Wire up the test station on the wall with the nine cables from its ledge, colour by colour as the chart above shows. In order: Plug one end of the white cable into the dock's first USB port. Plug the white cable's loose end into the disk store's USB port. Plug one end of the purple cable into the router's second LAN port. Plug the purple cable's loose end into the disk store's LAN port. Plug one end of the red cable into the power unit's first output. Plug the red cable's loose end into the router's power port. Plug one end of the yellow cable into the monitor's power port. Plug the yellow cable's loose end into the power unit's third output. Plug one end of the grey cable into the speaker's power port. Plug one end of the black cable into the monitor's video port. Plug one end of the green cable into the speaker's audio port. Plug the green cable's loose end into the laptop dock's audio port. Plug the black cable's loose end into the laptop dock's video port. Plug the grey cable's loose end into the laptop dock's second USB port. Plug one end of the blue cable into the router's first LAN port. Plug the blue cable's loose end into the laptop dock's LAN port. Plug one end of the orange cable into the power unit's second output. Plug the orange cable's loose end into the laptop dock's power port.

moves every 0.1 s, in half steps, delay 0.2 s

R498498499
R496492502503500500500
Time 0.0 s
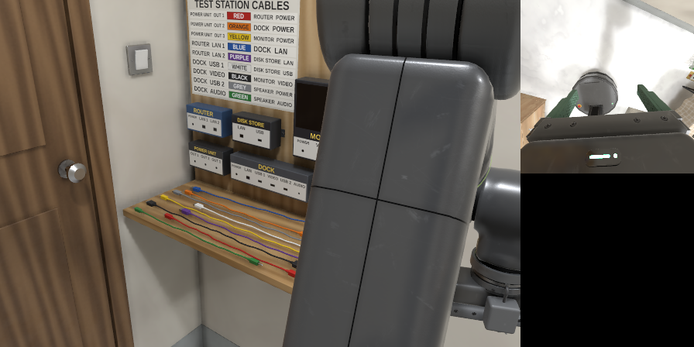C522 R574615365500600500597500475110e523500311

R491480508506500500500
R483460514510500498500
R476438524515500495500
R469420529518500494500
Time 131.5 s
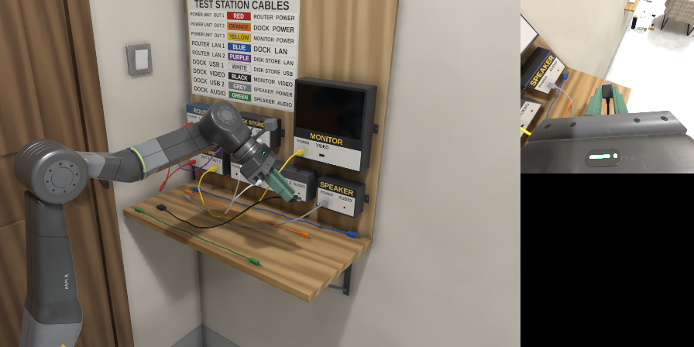C522 R519604484569571486480500402019e407575438

R513482546501466498500
R516494551501462498500
R518496550501462498500
R516496551500462500500
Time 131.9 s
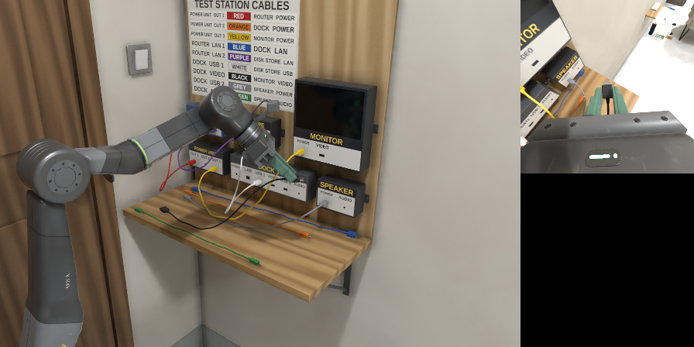C522 R522599494571570503504500400019e408575439

R516496551500462500500
R516496548501462498500
R516496546501462498500
R514496539500462500500
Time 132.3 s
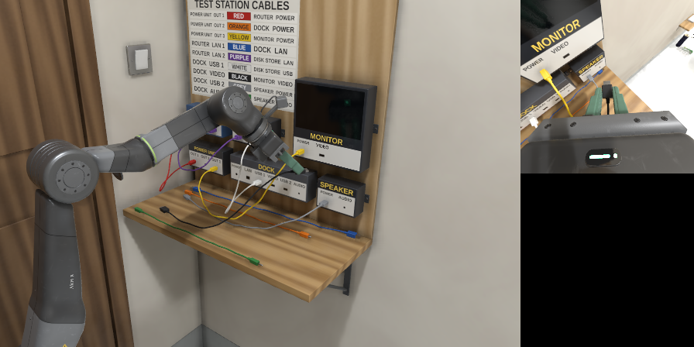C522 R526599505567570522532500405019e412576442

R515498532500462500500
R516498527502462501500
R515496526502462501500
R516498527501462498500
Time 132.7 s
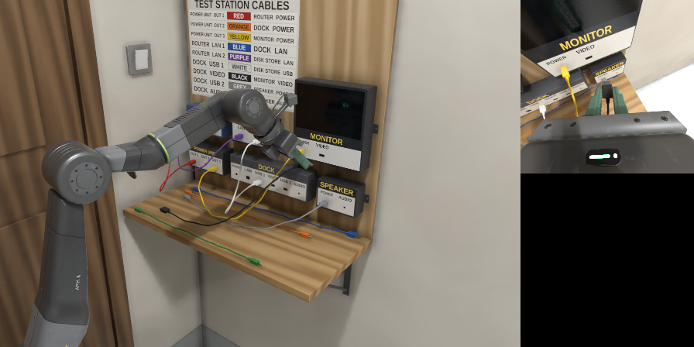C522 R530599512558570541557500418019e417578444

R518498529501464498500
R522498532500472500500
R524498534500482500500
R519498527
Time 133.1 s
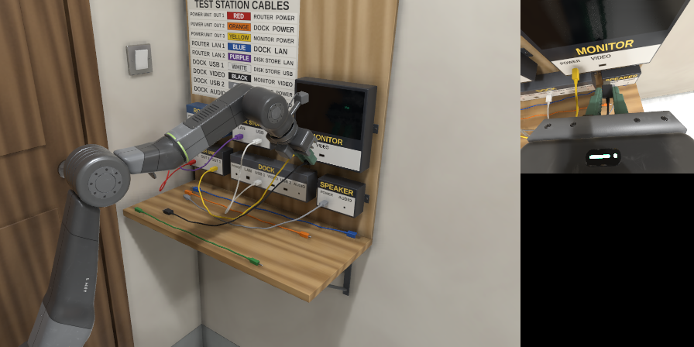C522 R534599518547570553575500434019e424580447

R512498516500498500500
R505498507
R500500503
R497496500501500498500
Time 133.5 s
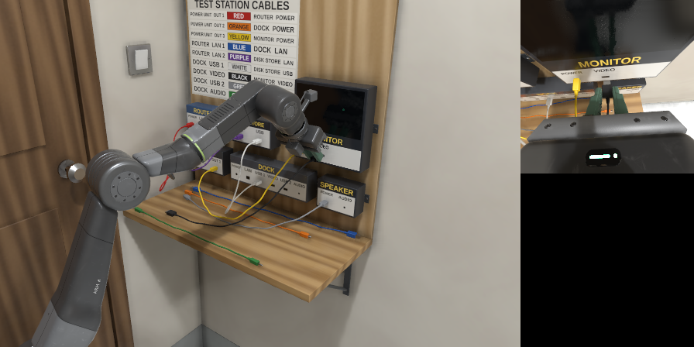C522 R538599523544571556579500438019e432585452

hold
hold
hold
hold
hold
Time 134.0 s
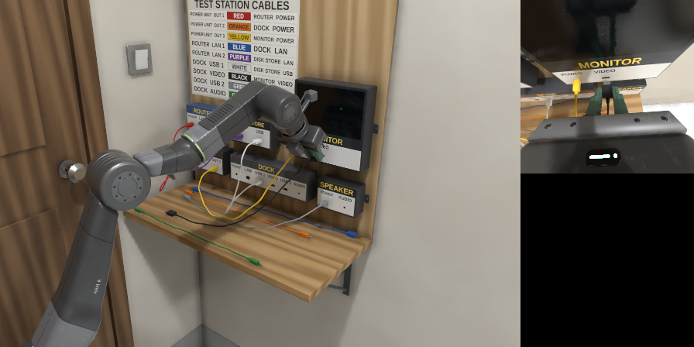C522 R538599523544570556579500438019e432585452

R497496497
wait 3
R499500502
R500502506
R502502510498500499500
R502500510
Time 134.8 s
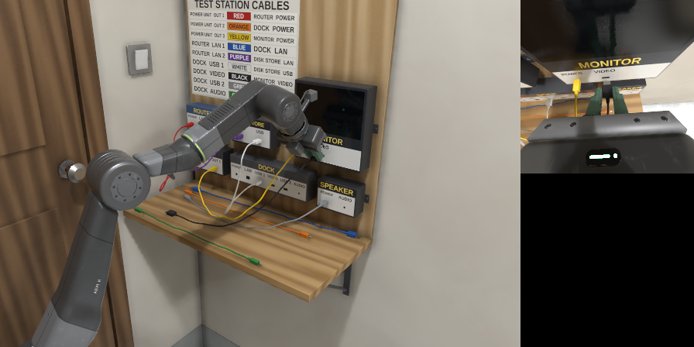C522 R538599524544570556579500438019e432585452

R503498508
R505500507
R506500508
R506500511
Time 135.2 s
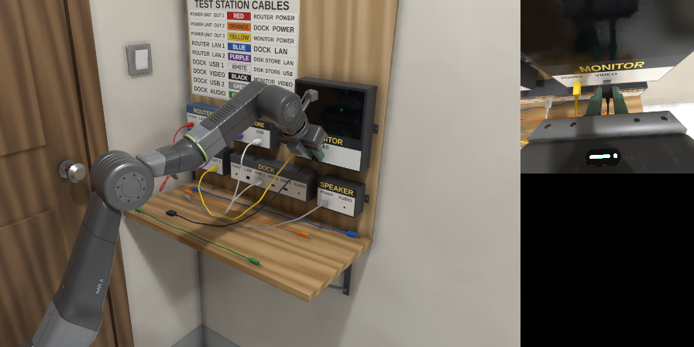C522 R539599525545570555579499438019e433586454

R508500512
R509500514
R512500516
R513500519
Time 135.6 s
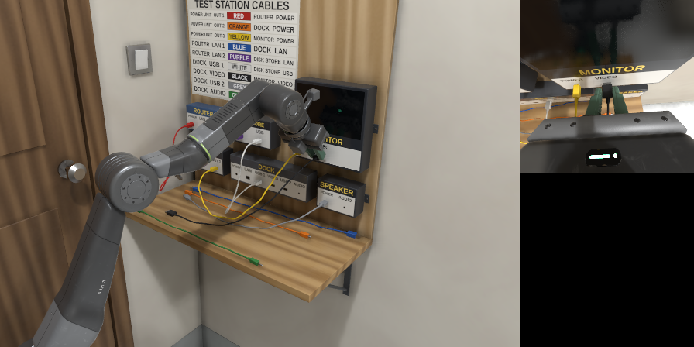C522 R540599526544571555579499438019e435587455

R500500500500500500500
R499500502503500497500
hold
hold
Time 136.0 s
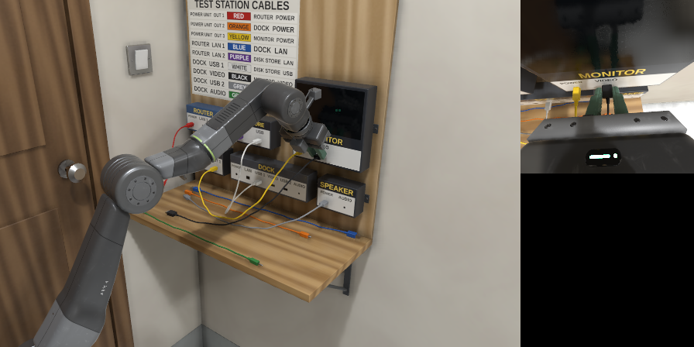C522 R540599527544571555579499438019e436588456

hold
hold
R498498499
hold
hold
hold
R497498500500500500510
R497498500500500500507
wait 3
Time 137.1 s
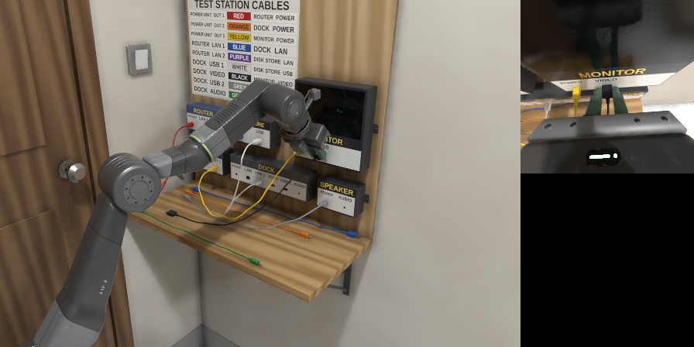C522 R540599527544571555579499438019e436588456

hold
hold
R494494495
R491486489501502498500
R478478476501506498500
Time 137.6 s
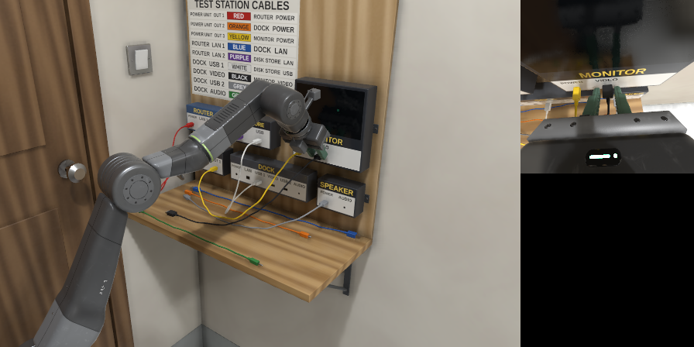C522 R540599527544571555579499438026e436588456

R465474461500512500500
R450474448500520500500
R442484442502530501500
R438492438502536501500
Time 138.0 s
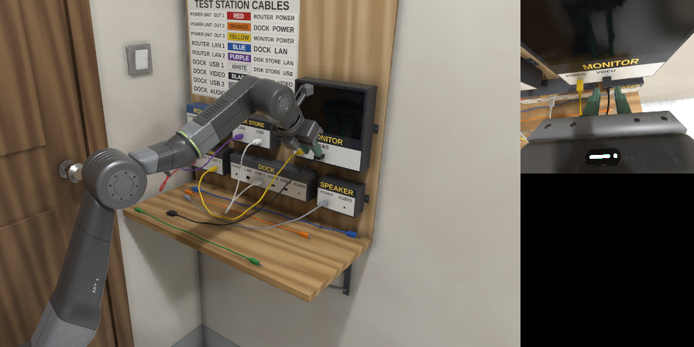C522 R535594521548570553575499433026e430584452

R436496439500536500500
R436498439500536500500
R435500438500538500494
R438506441499538502500
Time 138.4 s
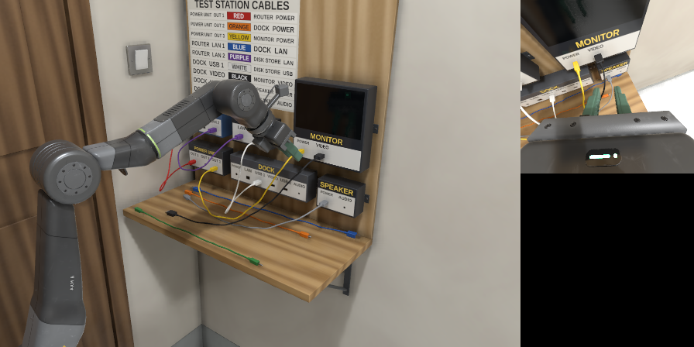C522 R521593508560570539555500417026e412576440

R440512447499536502500
R446528461500536500500
R452548476500538500500
R460566491500538503500
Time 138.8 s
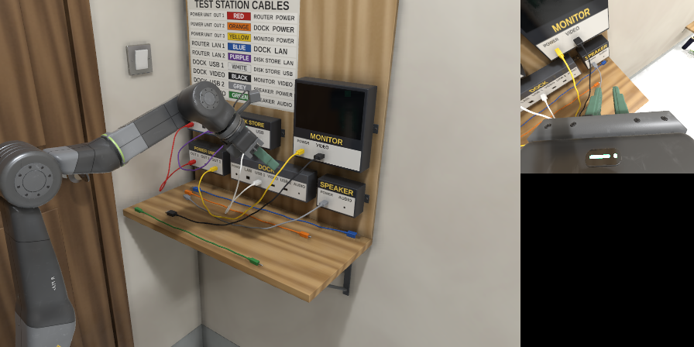C522 R507596496569570519527500404020e396573428

R464574498500538503500
R465578501500538500500
R463580503500536500500
R465580504502536501500
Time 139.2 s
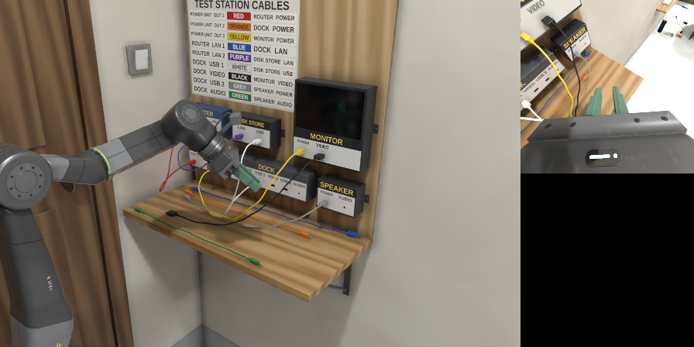C522 R499609494571570502502500400020e395573427

R465580504502538501500
R463580503502538501500
R465580501502536501500
R477576496499534502500
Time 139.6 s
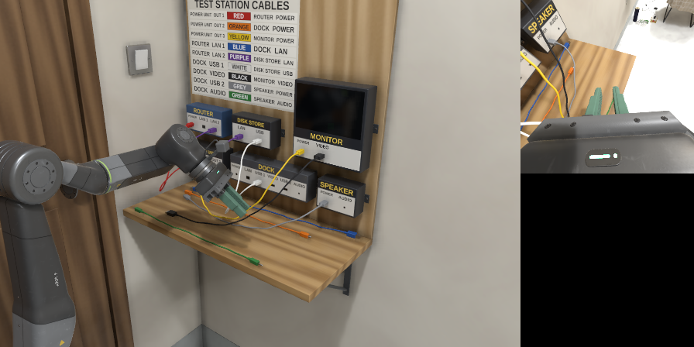C522 R492627496569570482474501403020e397573432

R495570490499530502500
R514560483502522501500
R530546478502512501500
R531530479
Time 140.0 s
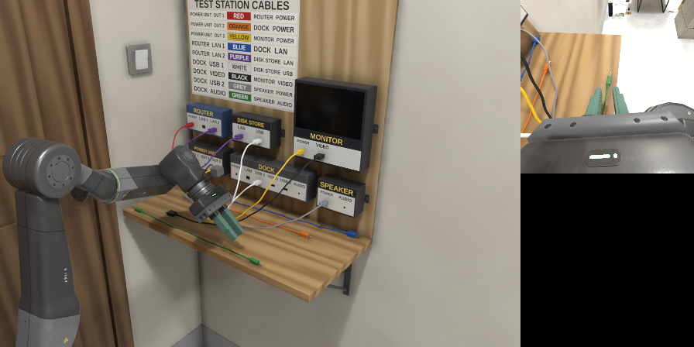C522 R489644494562571466451501413020e402575443

R522518484
R511508491
hold
hold
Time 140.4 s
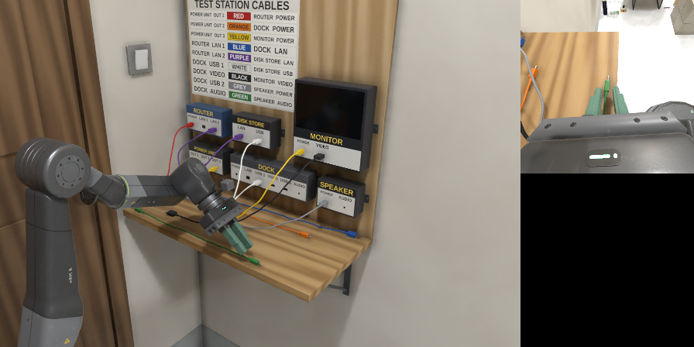C522 R494649491561571465449501414020e405576445

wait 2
R504504498500500500503
R510508495
R514514491
R515516489498498499500
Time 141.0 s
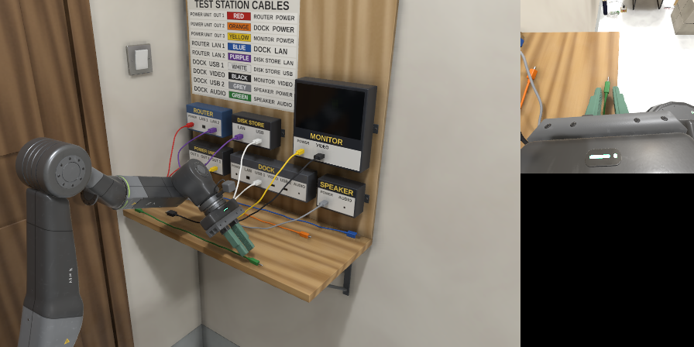C522 R495650490561571465450501414020e405576445

R514516491
R510514495
R505510497
R503504497
